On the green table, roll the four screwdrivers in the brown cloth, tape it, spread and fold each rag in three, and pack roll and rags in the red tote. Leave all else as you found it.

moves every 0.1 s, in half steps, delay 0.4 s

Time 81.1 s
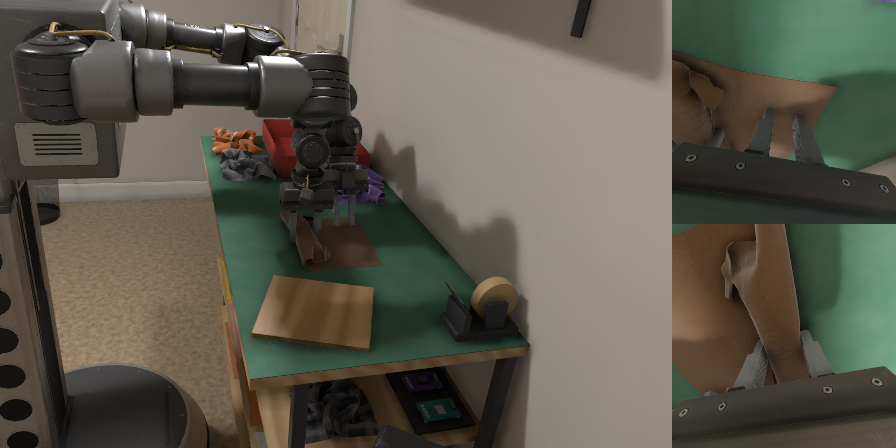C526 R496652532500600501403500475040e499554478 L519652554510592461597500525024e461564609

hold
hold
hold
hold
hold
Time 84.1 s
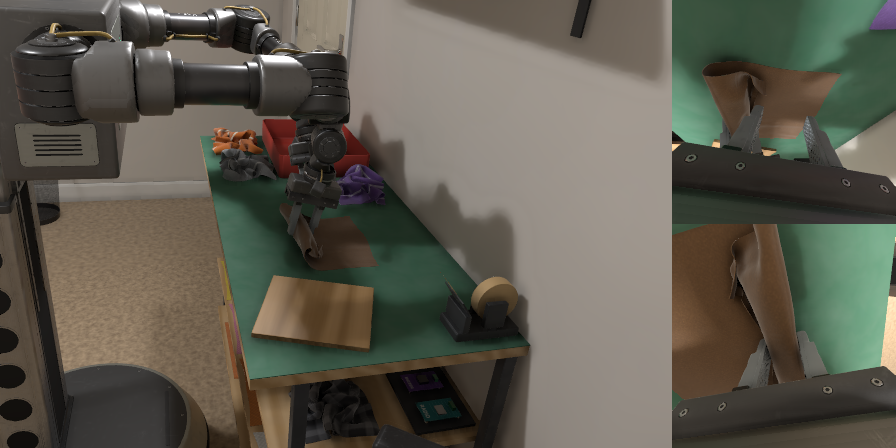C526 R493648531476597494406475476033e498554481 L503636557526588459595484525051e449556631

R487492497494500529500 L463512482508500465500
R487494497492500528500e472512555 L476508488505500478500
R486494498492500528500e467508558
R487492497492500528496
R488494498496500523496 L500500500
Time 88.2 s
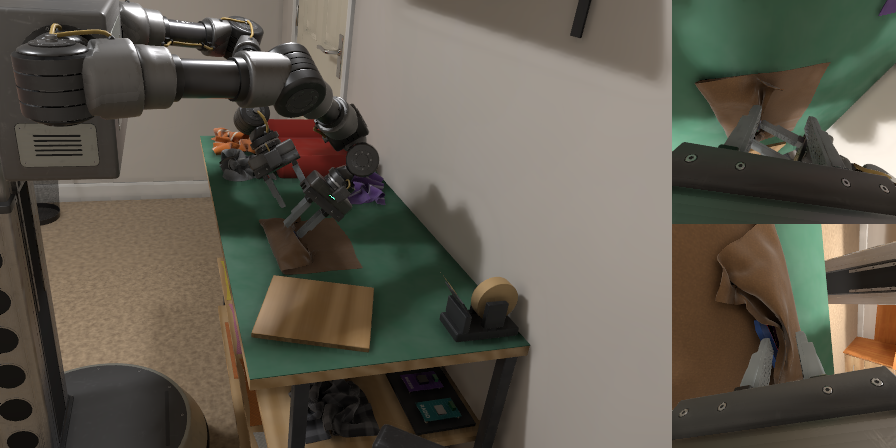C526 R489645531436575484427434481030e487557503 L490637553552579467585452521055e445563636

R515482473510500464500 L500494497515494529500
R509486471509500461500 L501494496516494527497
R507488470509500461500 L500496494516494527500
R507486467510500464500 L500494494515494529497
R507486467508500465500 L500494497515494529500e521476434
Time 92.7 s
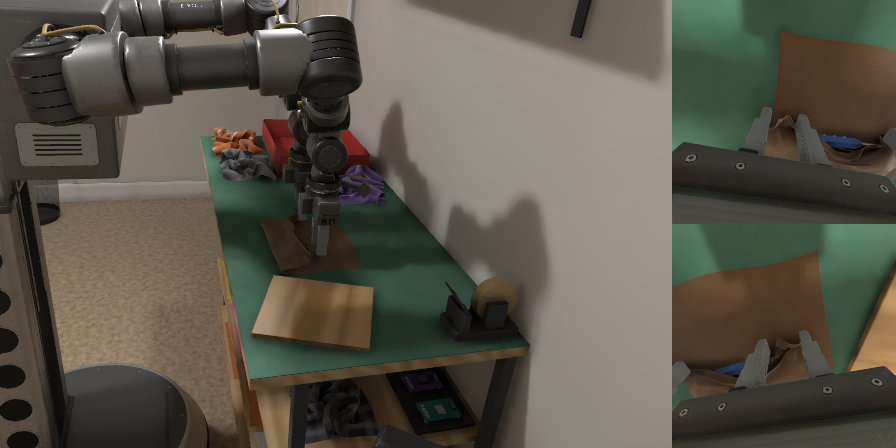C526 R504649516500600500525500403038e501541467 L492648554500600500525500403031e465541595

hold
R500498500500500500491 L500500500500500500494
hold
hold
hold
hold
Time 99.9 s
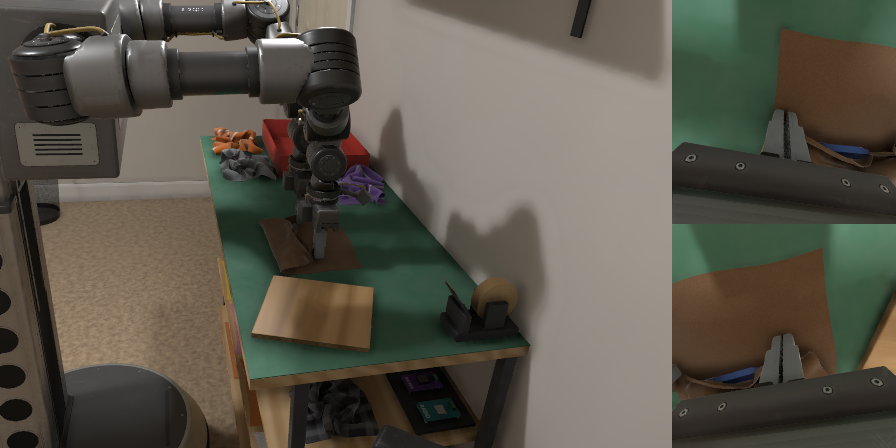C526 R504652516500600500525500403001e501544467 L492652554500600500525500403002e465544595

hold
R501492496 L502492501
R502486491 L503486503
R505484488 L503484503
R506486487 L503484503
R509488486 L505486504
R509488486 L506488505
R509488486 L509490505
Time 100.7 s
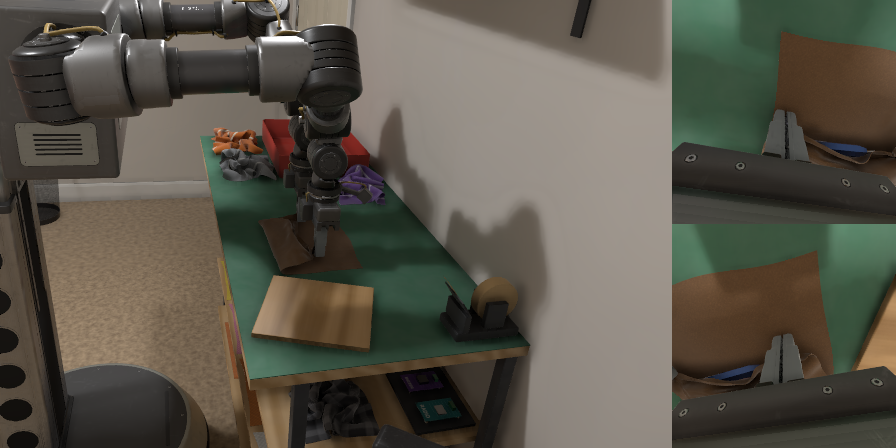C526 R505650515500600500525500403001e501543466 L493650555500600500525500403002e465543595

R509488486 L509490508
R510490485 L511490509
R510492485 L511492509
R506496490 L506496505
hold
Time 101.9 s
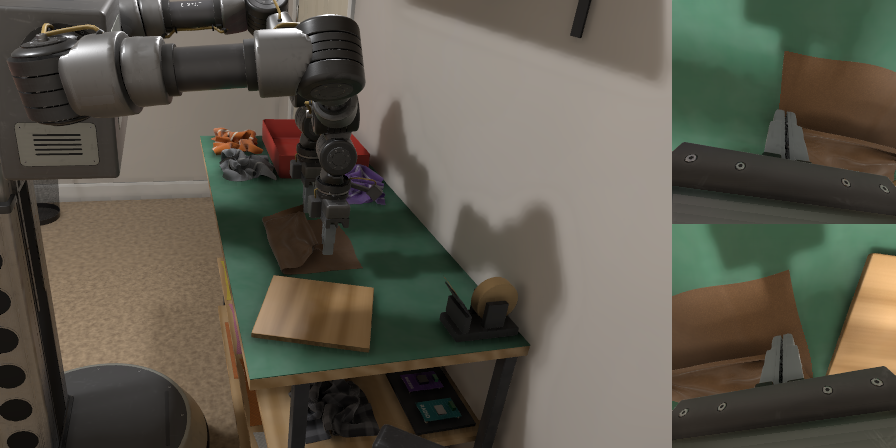C526 R509646509500600500525500403001e502539459 L496646557500600500525500403002e464540596

R496508499498500509500 L494512498497500513500
R493508499498500509500 L490510497497500513500
R494508498498500509500e503520497 L487510497497500513500
R493508496498500509500e503522497 L484508497496500515500
R491506498498500509500e500518503 L484506497498502512500
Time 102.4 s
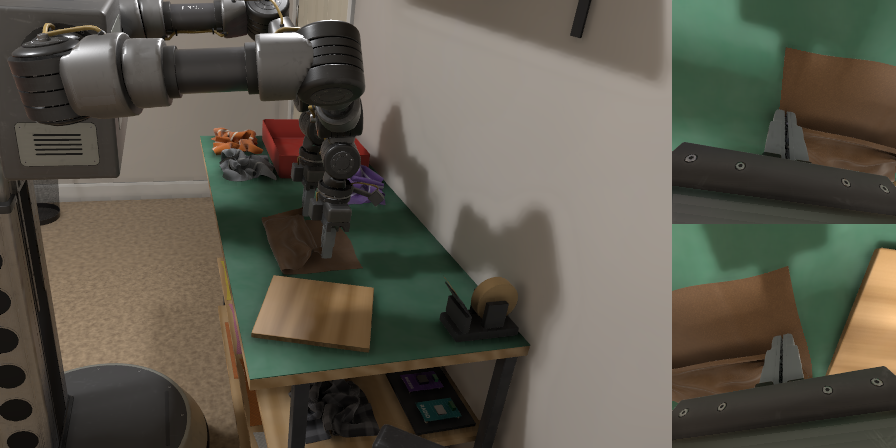C526 R508648508494600499525500403001e502541460 L495649557493600498525500403002e465543595

R488504498498500509500 L486504498499500507500
R485504496498500509500 L484502497500500503500
R485502496496500507500 L487498497
R485504496498500506500 L487498497
R485502496499500504500 L486500498
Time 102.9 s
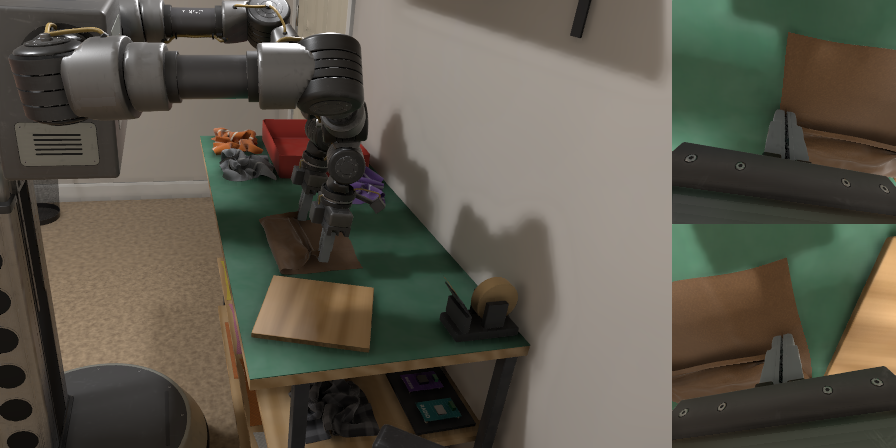C526 R507650508486599497525501403001e502546461 L492651556481598495525500403002e466546593

R483502496 L484500497
R481502494 L485500496
R478500495 L485500496
R478500495 L487500497
R485500496 L491500498
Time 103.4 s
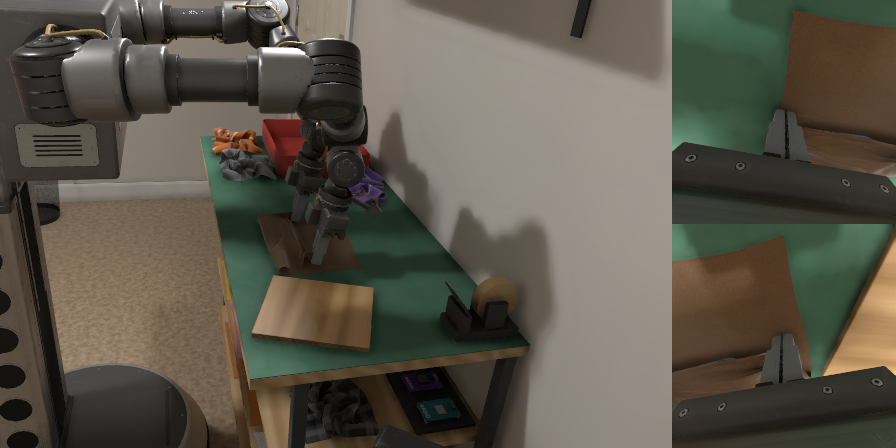C526 R503651507480598495525500403001e502547461 L489651556480598495525500403002e465546595

hold
L499500502
hold
R502498501
R506496502501500493500 L506496502502500491500
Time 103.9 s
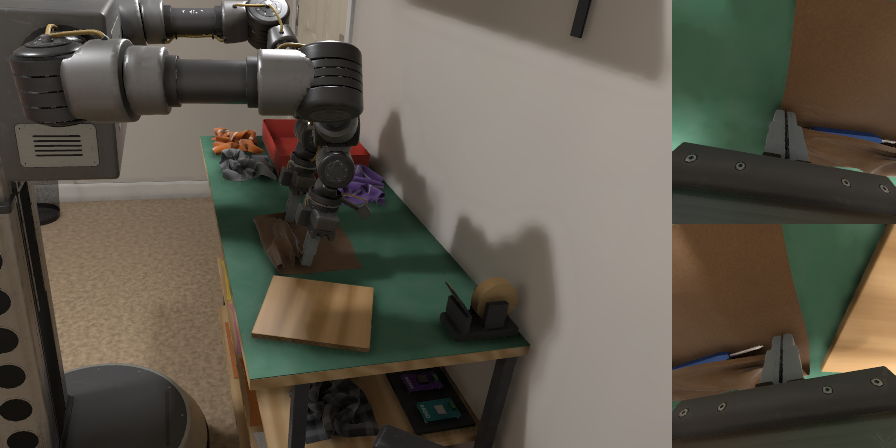C526 R498651505480598495525500403001e503548459 L485651554480598495525500403002e465546596

R513496503503500487500 L513494503504500485500
R517496504504500485500 L515494504506500481500
R519498506504500485500 L516498503506500481500
R520500504503500484500 L516502503506500481500
R517502504503500484500 L513504503504500483500
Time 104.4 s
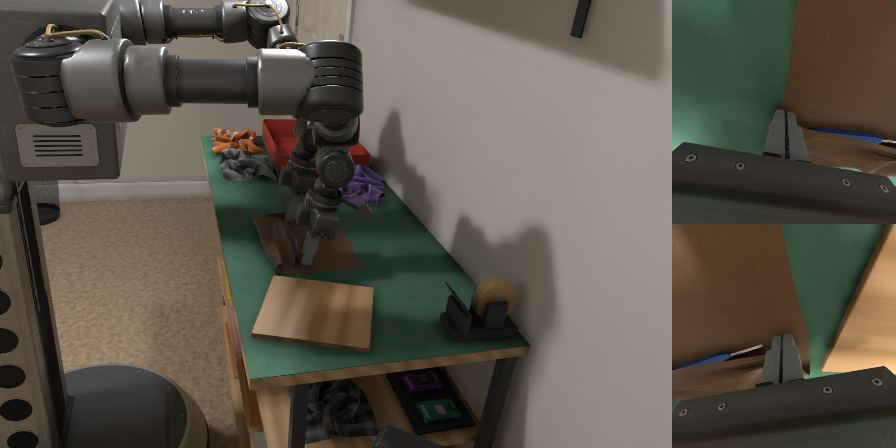C526 R498651506482598495525500403001e503547459 L486651555482598495525500403002e465546597

R513506503503500487500 L507508504
R512510502503500490500 L502510501e501500496
R507508501 L500506500
hold
hold
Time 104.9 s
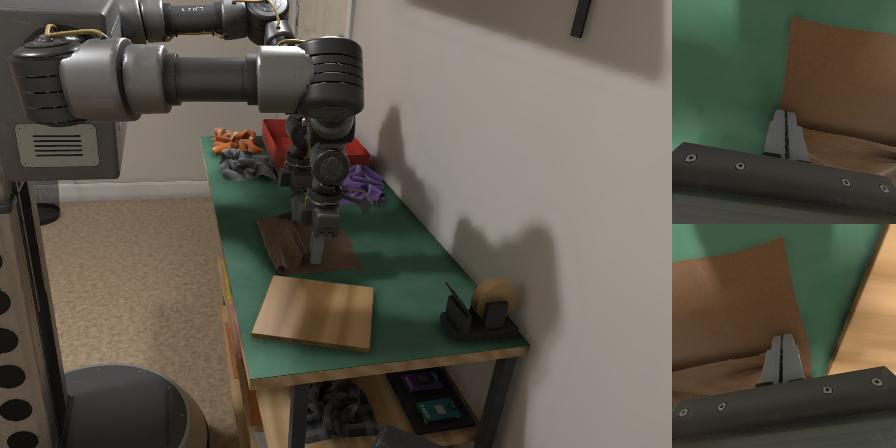C526 R503651507495600499525500403001e503546458 L490651556498600500525500403002e465544598

hold
R500500500500500500515 L500500500500500500514
hold
hold
hold
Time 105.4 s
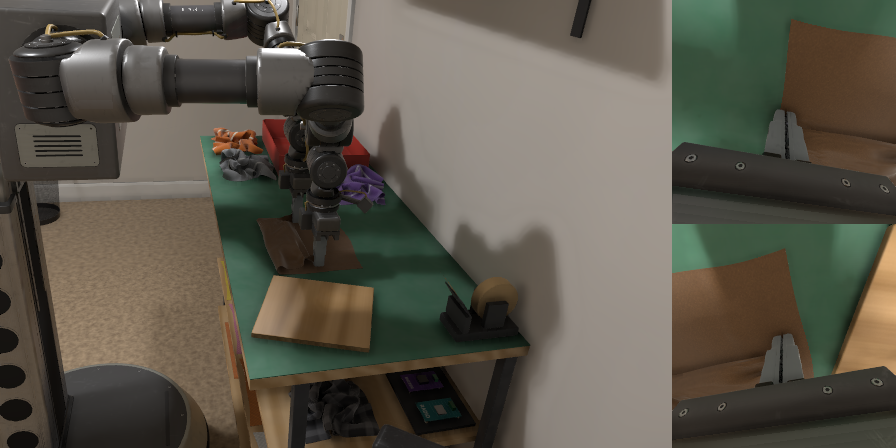C526 R505652507500600501525501403001e503547457 L490652556500600500525500403002e465544597

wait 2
R502492501498500499503 L502494501500500500503
R504482501 L506482502
R506472502500500500504 L506474505500500500506
R505470504 L505470504
R496472507500500500507 L500472506498494499509
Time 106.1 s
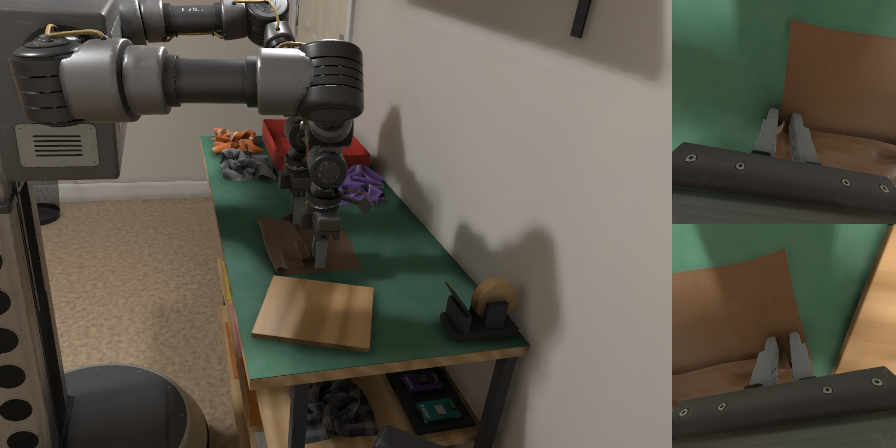C526 R505652507500600500525500403016e503547457 L490652556500600500525500403016e465544597

R486472514 L498472509497482500500
R476472522500500500507 L492472512497472500510
R470472527e495476522 L490470515496468499500
R467474527500500500507 L486470517494466500510
R467474527 L487470515494466500500
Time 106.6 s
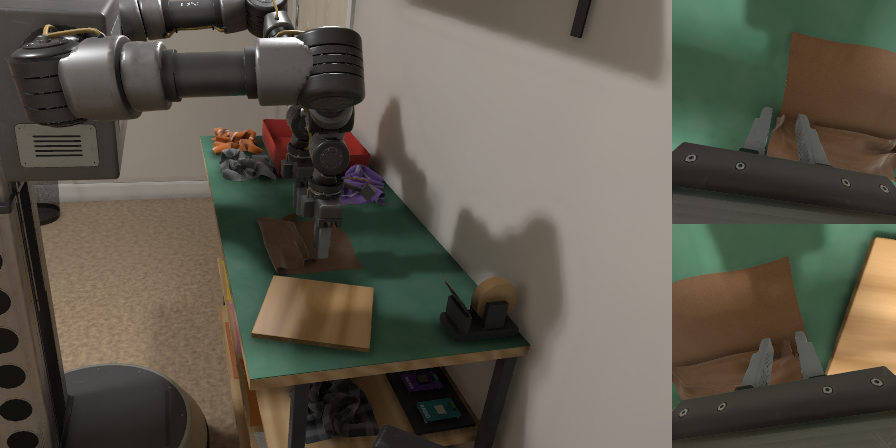C526 R505645508500600500525500403029e502542457 L491645557500600499528499404031e464539599

R468474525500500500507 L487472515496466502509
R468472525 L487472515496468502500
R475480521 L487472515494468500510
L488472514494466500500
L490478512497474500500
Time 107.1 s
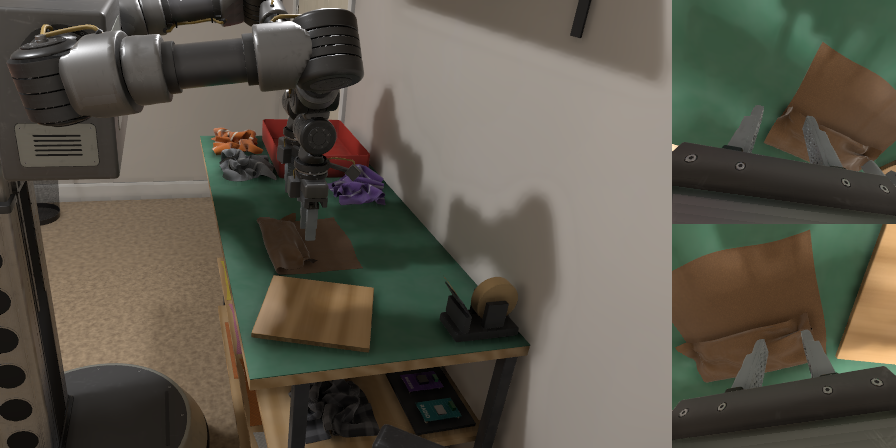C526 R497638515500600500525500403049e501537462 L488637561501600495556495417057e460536608

R501500498
L498498499500498500500
hold
L500500500
R494506508500500500497 L499502502496492502503
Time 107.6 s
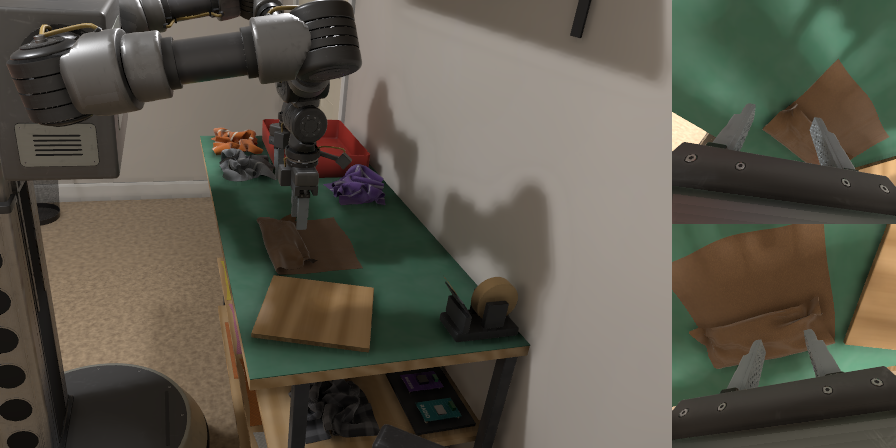C526 R493635519500600500525500403050e500534466 L485631565502600492576493435070e456533617

R483516523 L499504502493478505500e495504512
R474524533 L499506504490466505504
R471528538500498500496 L499506504490464505500
R473528535500500500493 L497508503488464505500
R474528531500500500500 L497506503488464505500
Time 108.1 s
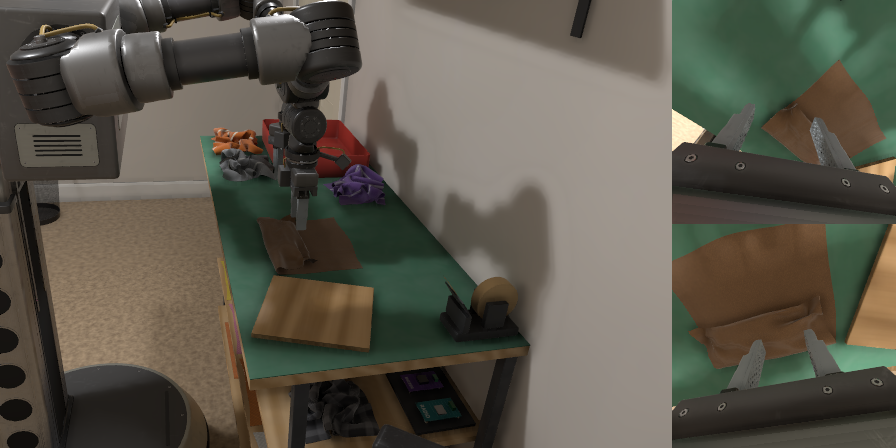C526 R492635520500600500525500403050e500535467 L485631564502599490578492438073e455533618

R481526523 L497506503488464505503
R488524514 L500506503490464505500
R495522506 L500506503490464505500
R499518502 L499506502489464507500
R500514500 L497506503488464505504
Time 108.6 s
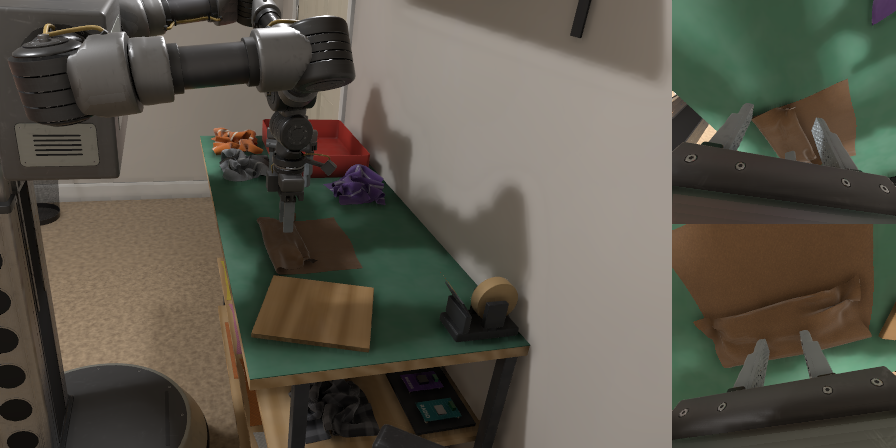C526 R486642528500600500525500403040e499541477 L485633565501598482593492465074e452538624

R500510500 L500506503488464505500
R500506500 L502506504490464505500e484516525
L500508503489464507500
L499504502492472504500
L499502502496486502500
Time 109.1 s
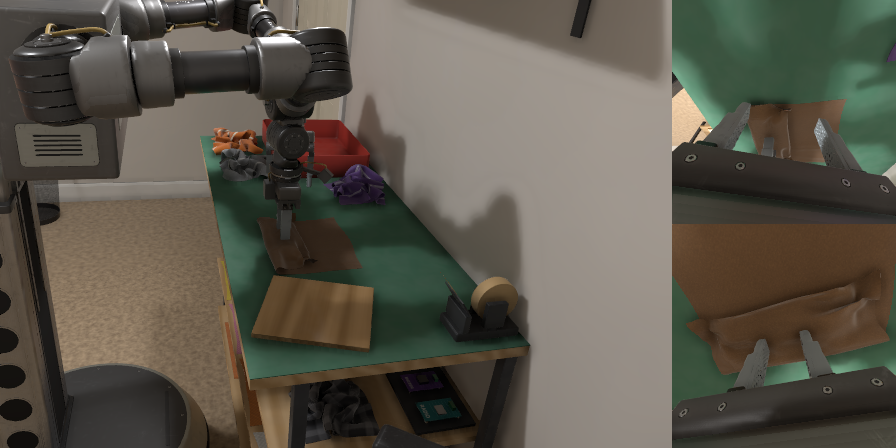C526 R484648530500600500525500403040e498546480 L485634566505596472600496502081e448544632

L500500500499498502503
hold
L500500500
hold
hold
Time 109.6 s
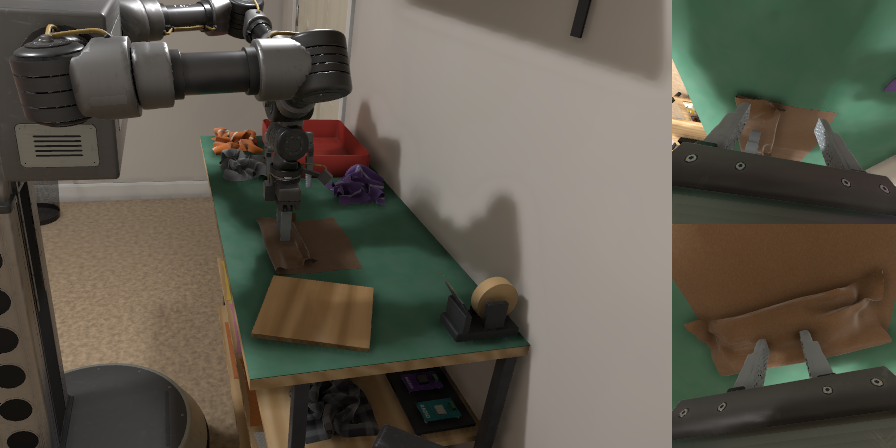C526 R484648530500600500525500403040e498546480 L484636567508594467597500525081e445548637

hold
R500502500
hold
R500502500
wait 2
R500500500
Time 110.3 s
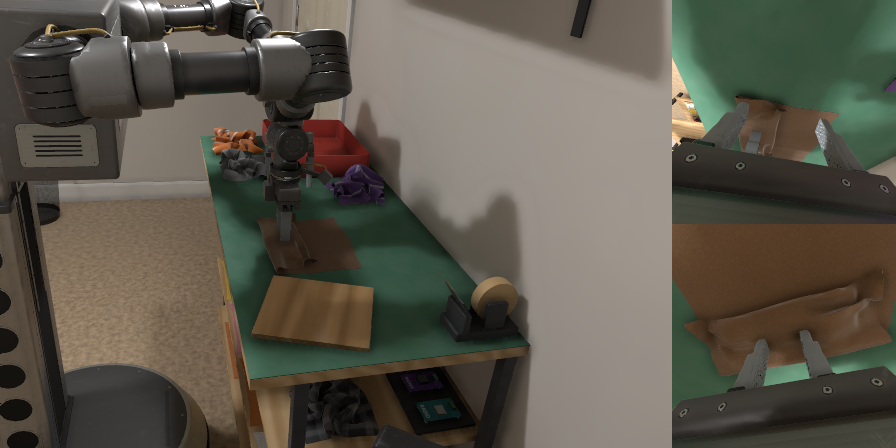C526 R484648530500600500525500403040e498546480 L485636567508594467597501525084e445548636

R502500501
R506502502e498494506
R512502502
R514502502
R514502502
R516502503
R516502503
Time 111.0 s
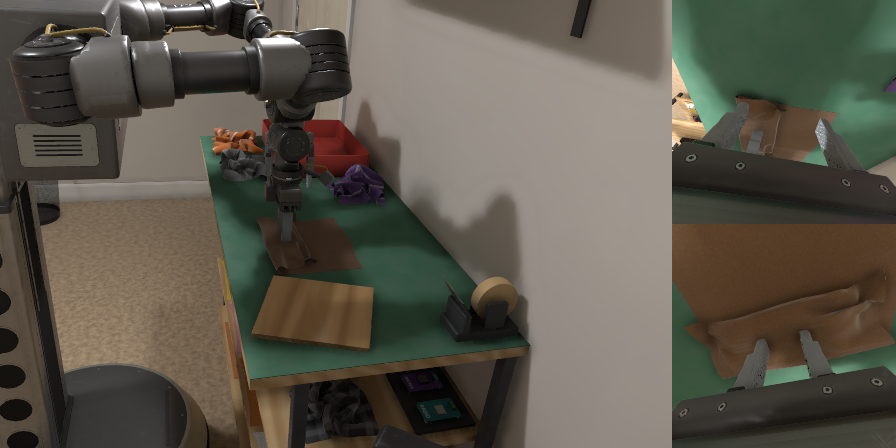C526 R485649530500600500525500403040e498546480 L485636567508594467597501525084e445548636

R515502504
R513502503
R513502503
R514502502
R510502501
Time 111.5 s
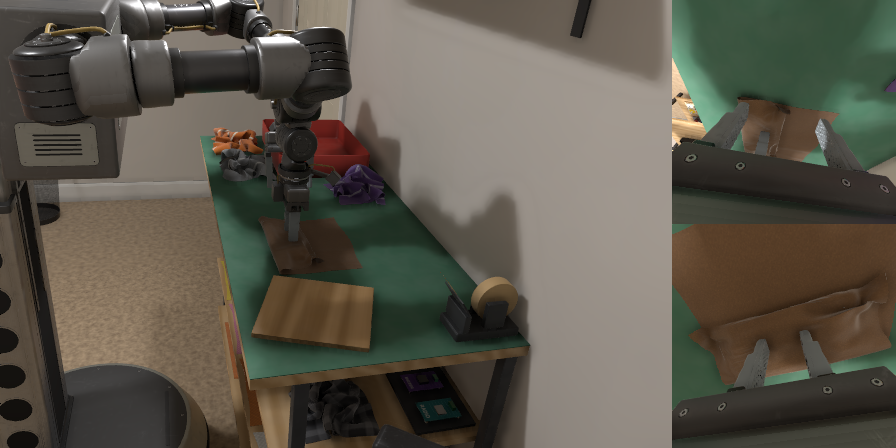C526 R489649531500600500525500403040e498546481 L485636567508594467597500525084e445548636

hold
hold
hold
R503488500500500500490
R504474498500500500490
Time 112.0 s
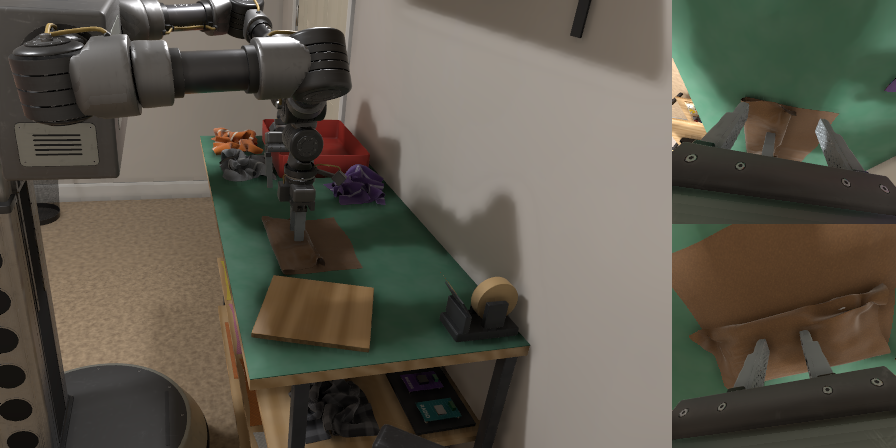C526 R492649532500600500525500403040e498546481 L485636567508594467597500525084e445548636

R510470495503500500490
R516478490507500501486
R526486485513500503500
R535492483519500506484 L500500494500500500503
R540496481520500507500 L501504474
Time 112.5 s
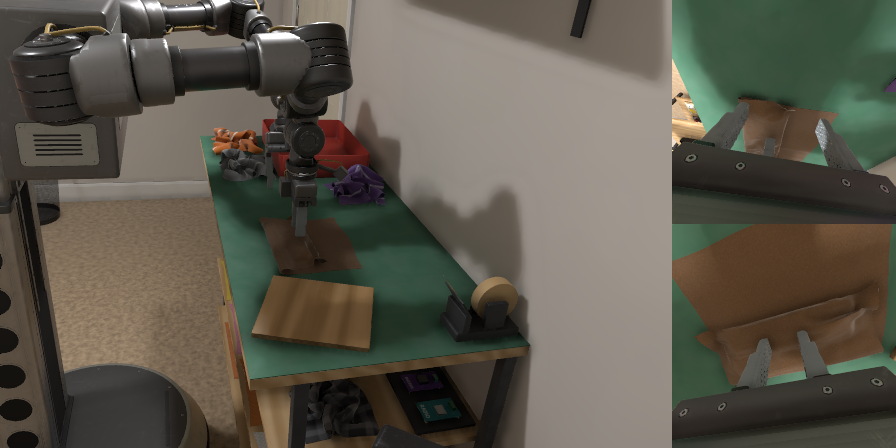C526 R493645532500600500525500403030e498544480 L485636567508594467597501525084e445548636

R541498480522500505494 L499506455501500498506
R539498478522500505500 L500506445503500500500
R541498477522500505494 L499506442503500500504e533500455
R541500480522500505500 L498508443e531500451
R538504483522500505500 L500508445502500501503
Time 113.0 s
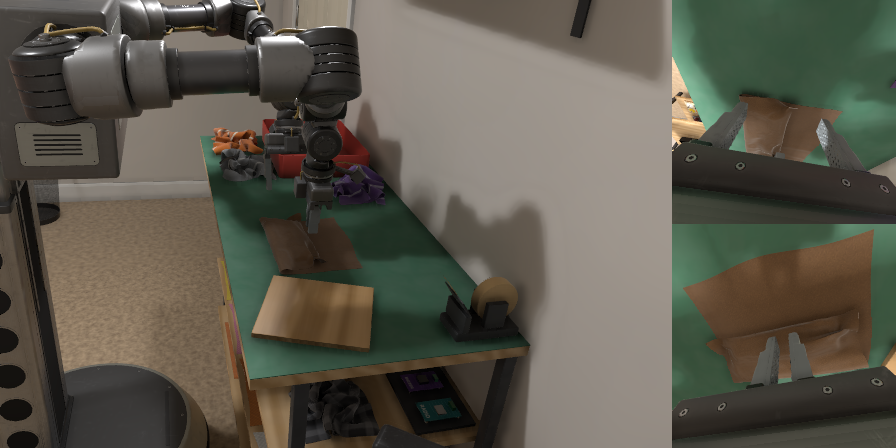C526 R501643528496599514525515404007e501543466 L485636564508594467597500525090e446548635

R533514486522500505500 L500508445
R530524489520500504500 L500508445500500500504
R525528489519500506500 L498508446503500500500
R519526493516500503500 L501508449
R511522496509500502500 L503514456
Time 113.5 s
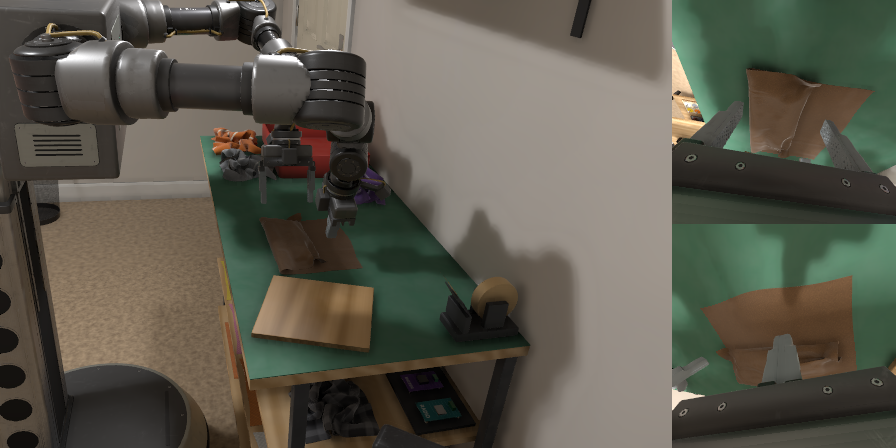C526 R510643523492594532524533409000e503548447 L484638550508595469597500525097e454549623

R504518498 L503520466
R502514501 L502524476
R500512503 L504526480
R500508500 L503524484
L502522488
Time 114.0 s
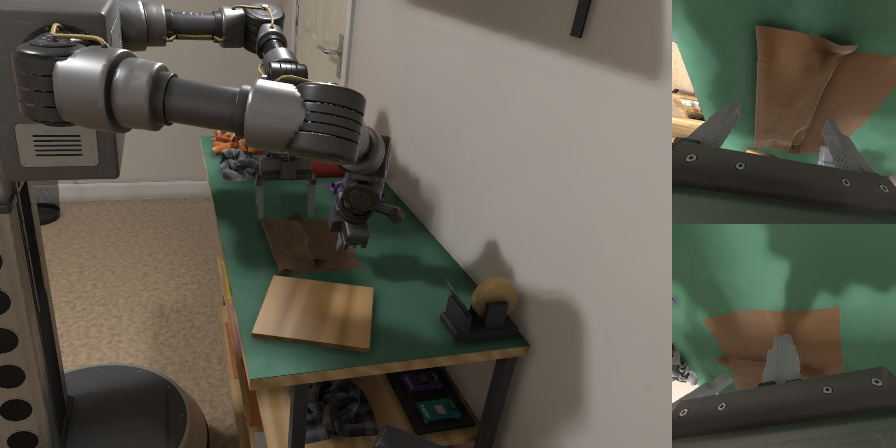C526 R517650520488588545522547415000e503557439 L485641535507595470597500525101e461552611

L501520496
L500518500
L499518502
L500516500e501506496
L500510500
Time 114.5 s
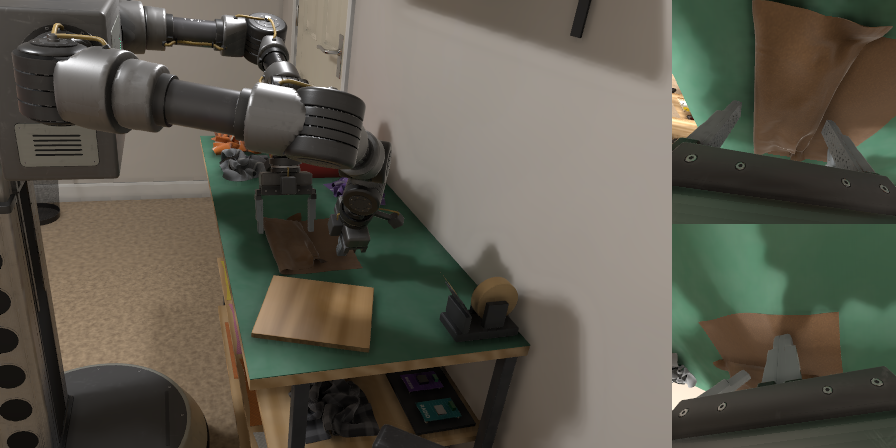C526 R517652521488588545522547415000e503559439 L486647531508595470597500525101e463557606

hold
L500500500
hold
L500500500500500500497
L497500500
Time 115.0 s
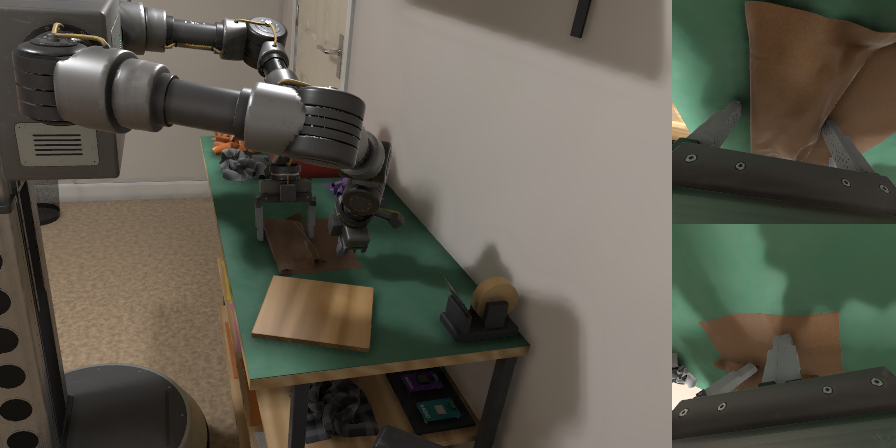C526 R517652521488588545522547415000e503559439 L486652531508595470597500525101e463560605

L494500498
L493500496500500500497
L493500496
L493500499500500500497
L493500499
L493500499500500500497
L494500498
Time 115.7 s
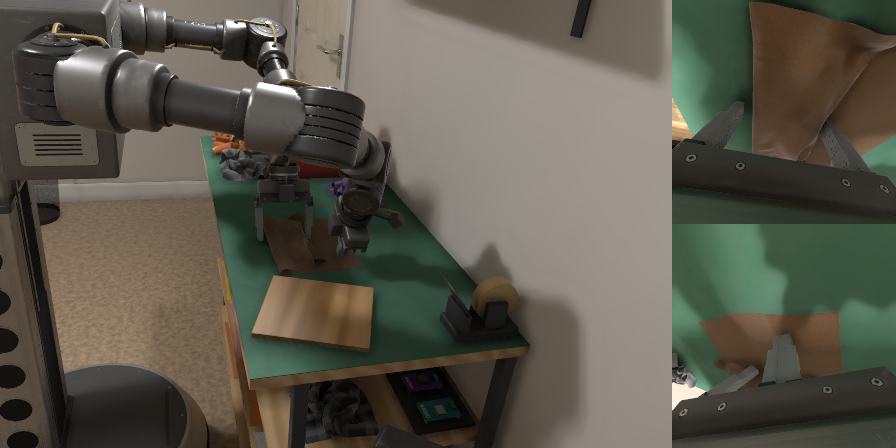C526 R517652521488588545522547415000e503559439 L485652531508595470597500525096e463560605

L494500498500500500497
L493500496
L491500498500500500497
L493500499
L493500499500500500497
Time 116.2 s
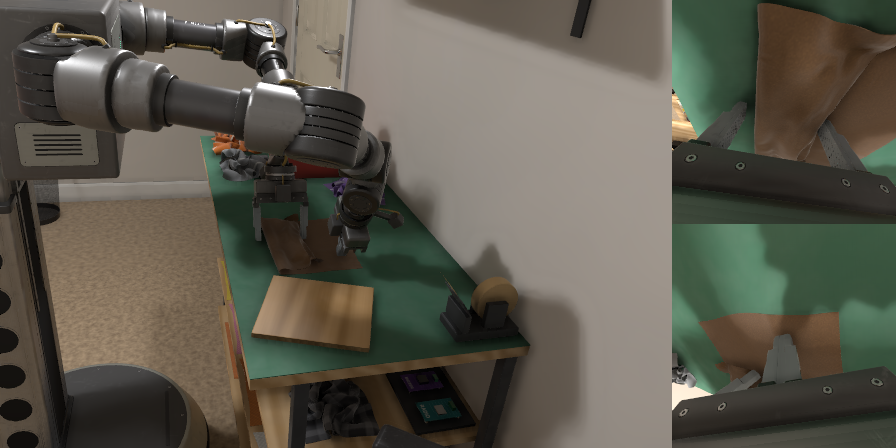C526 R517652521488588545522547415000e503559439 L483652530508595470597500525090e462560605

L494500498
L493500496500500500497
L493500496
L491500498500500500497
L493500499
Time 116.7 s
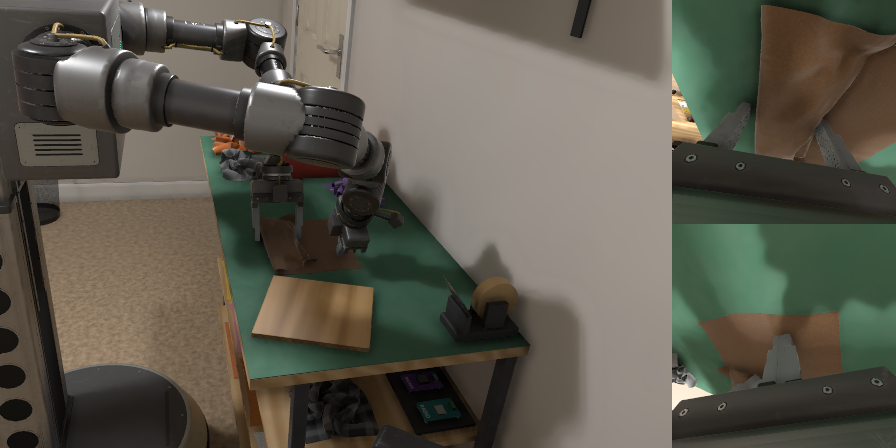C526 R517652521488588545522547415000e503559439 L481652530508595470597500525081e462560606

L493500499500500500497
L494500498
L493500496499500502497
L491500498
L496500499500500500497
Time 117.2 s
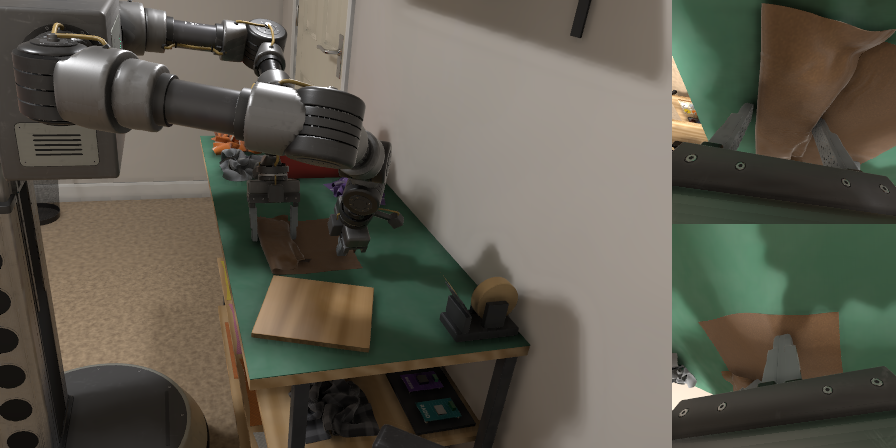C526 R517652521488588545522547415000e503559439 L479652529508595470597499525075e462561606

hold
L500500500502500501497
hold
L500500500500500500497
hold
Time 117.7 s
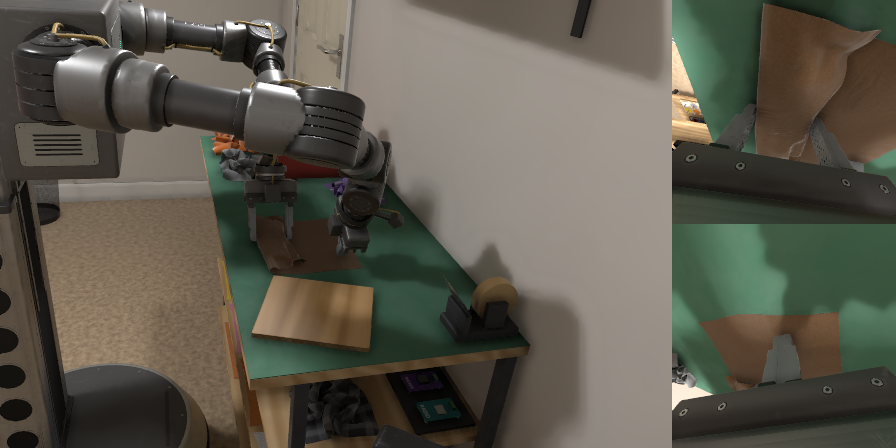C526 R517652521488588545522547415000e503559439 L478652529508595470597500525067e462561606

hold
R500502500
L500500500500500500495
L500502500
hold
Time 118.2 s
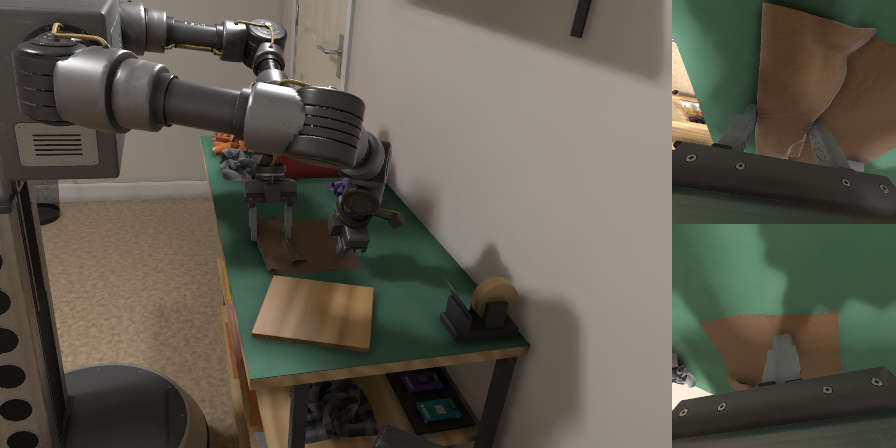C526 R517652521488588545522547415000e503559439 L478652529508595470597500525063e462561605

hold
L500502500500500500492
hold
hold
hold
hold
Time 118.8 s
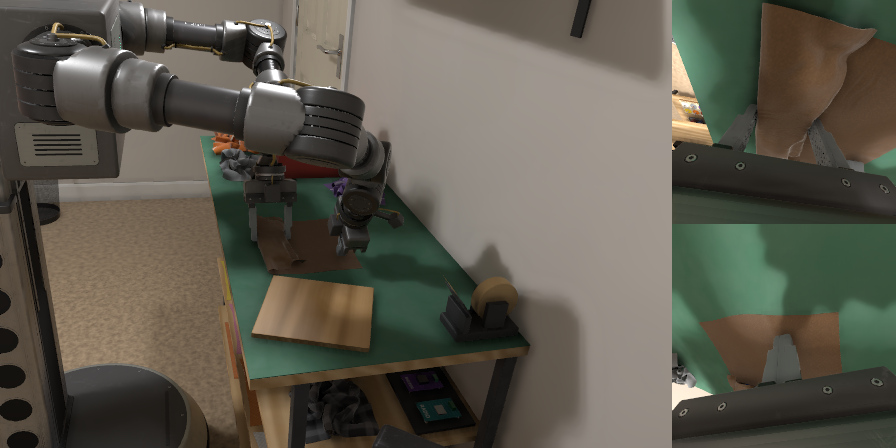C526 R517652521488588545522547415000e503559439 L478652529508595470597500525063e462561606

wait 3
L497502500500500503510
L496500499
hold
R498500499 L500496500
R497490497 L499486504
R493476496 L498474509500500500503
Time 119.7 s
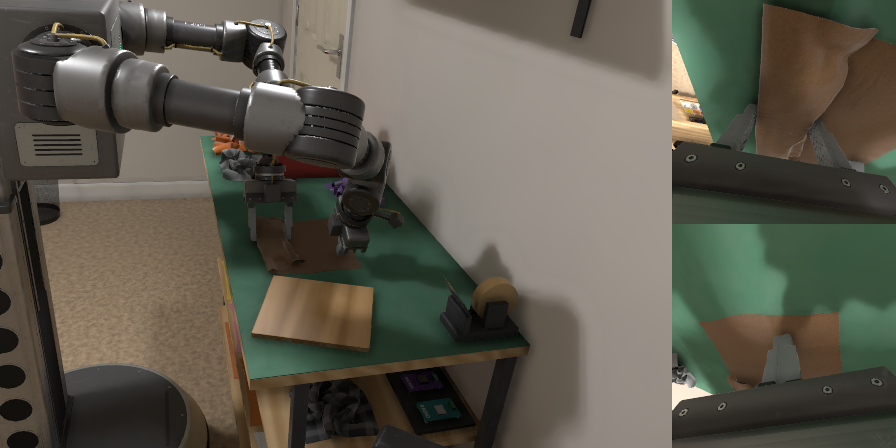C526 R517652521488588545522547415000e503559439 L477652529508595470597500525072e462561606

R491466498e499476489 L497470513
R487468497500500500510e501474490 L499470517
R479476498496500499507e503474497 L501474524
R469482500490500497511 L503480534496500502504
R458486504485500496500 L504484548495500503500e480484551
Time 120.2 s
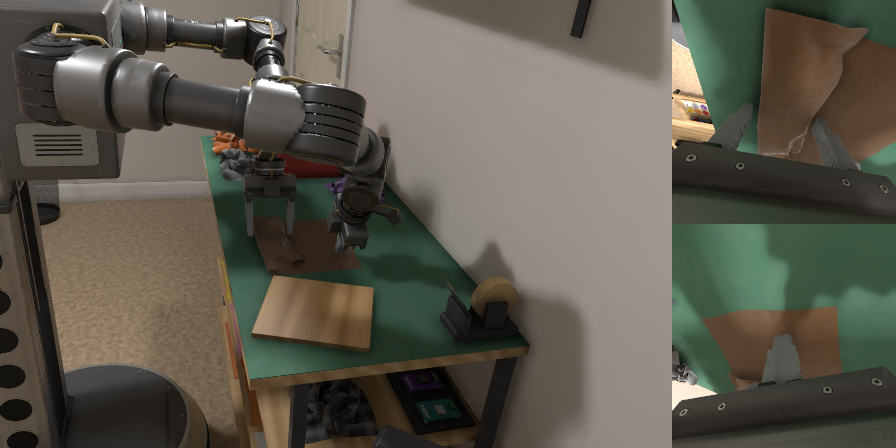C526 R516650520488588545522547414000e502557438 L477649530507595470597500525076e462559607

R451490508484500497511 L505488556493500505503
R447492507483500496500 L505488559493500505500
R446492504483500496507 L508488559492500506500
R448490503483500496500 L506488558495500506500
R449492504483500496506 L506490558495498506505
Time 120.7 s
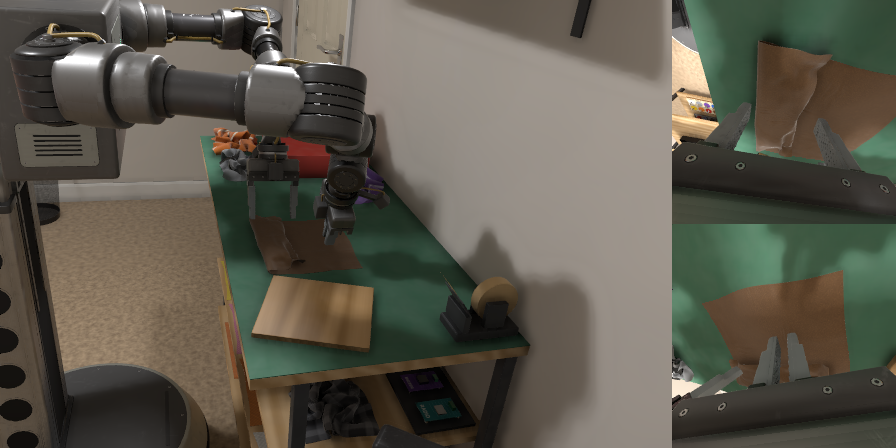C526 R509644519490591540523541412011e503551438 L477643538506595468597502525080e459554615

R450492507483500496500 L506490558493498505500
R450496507483500496503e495476564 L506490560493500505500
R453500510483500496500 L506488560493500505500
R456504512484500497503 L506490555493500505500e471486531
R456508515484500497500 L504494532e485488518
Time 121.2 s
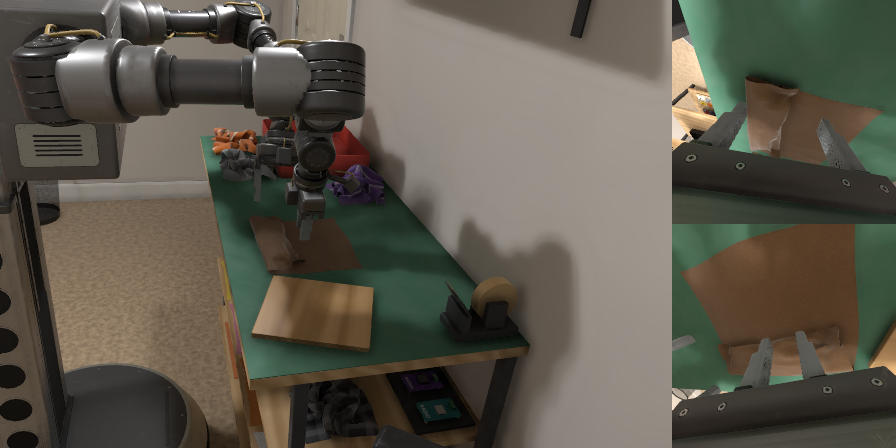C526 R495641521494597525524526407030e503545449 L479640553502593463596508525088e450552630

R459510515484500497503 L502496510499500502503e495498506
R460512516487500497500
R464514514487500497500
R473516511490500497500
R482518509
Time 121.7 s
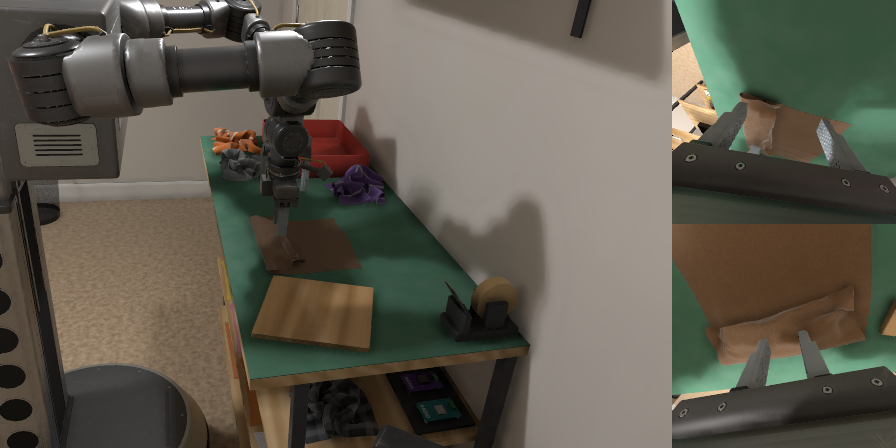C526 R482642524498600509525509404039e501541467 L481637567498590457596514524088e443550639

R492518504
R500516500499500502500
R500514500 L500500500
R499512502
hold
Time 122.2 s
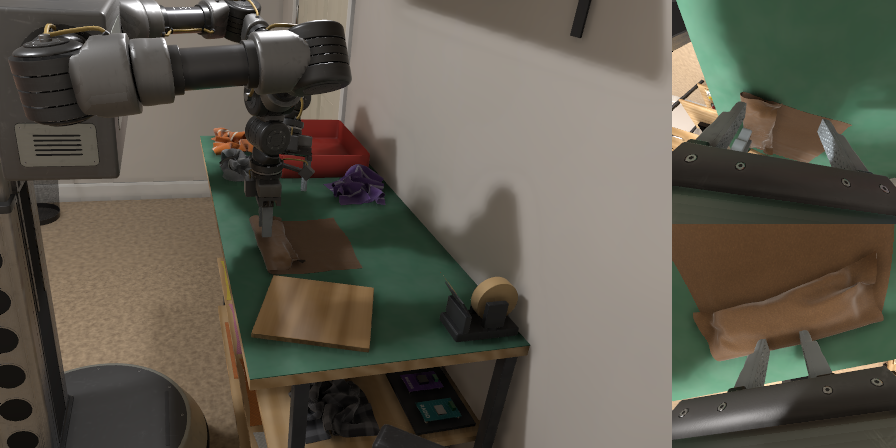C526 R474646528500600501525500403039e498543481 L481637567498590457596514525091e442551639

hold
hold
hold
hold
hold
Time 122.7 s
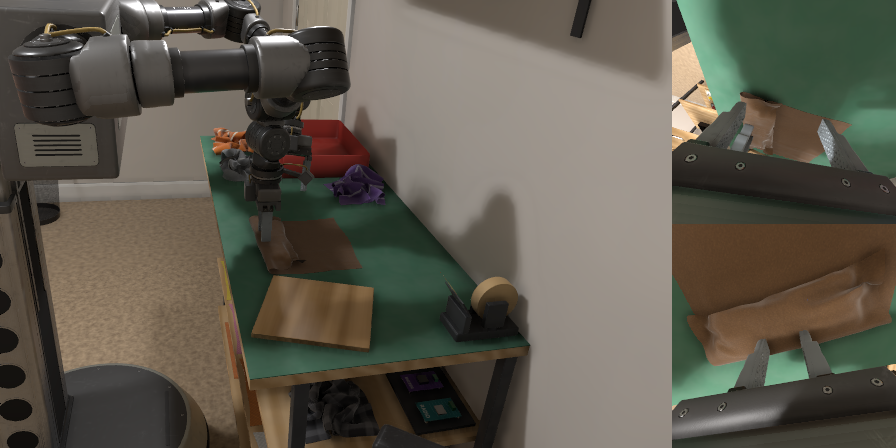C526 R474648527500600500525500403039e497546482 L480637567498590457596514525091e442551639

R504504501
R510504503
R513504503
R513504503
R512502502
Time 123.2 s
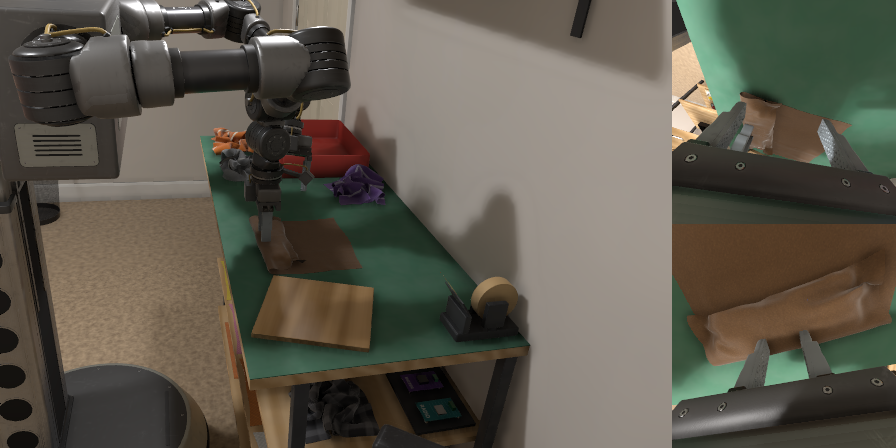C526 R474648527500600500525500403039e498546482 L480637567498590457596514525091e442551639

R512500502
R512500502
R513500503
R513500503
R512500502
